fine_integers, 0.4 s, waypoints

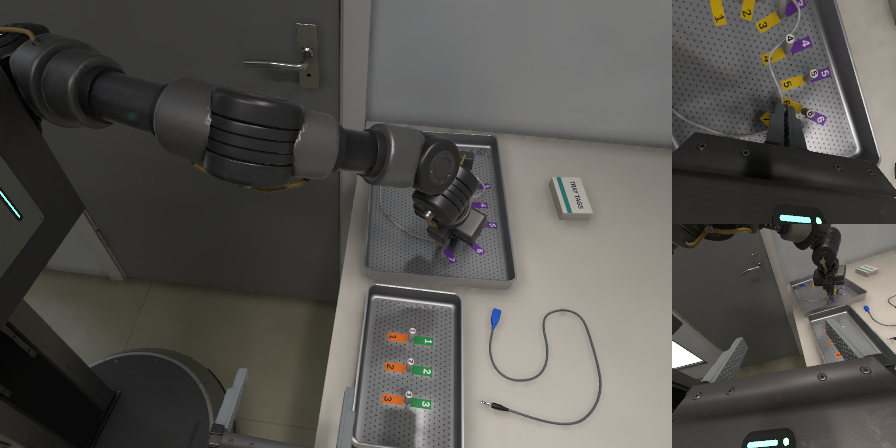R 534 -41 203, -9 96 -28, 99 8 -6, 110. L 697 367 21, 17 39 -91, 91 -41 0, 3. Camera 630 -228 773, -15 59 -79, 97 24 0
53390,-4098,20289,-13662,-14146,-9598,11000,69738,36707,2090,-23971,-15477,-5291,311

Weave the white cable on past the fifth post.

53385,-4106,20295,-13660,-14150,-9599,11000,70379,39549,3405,-23823,-15397,-5589,608
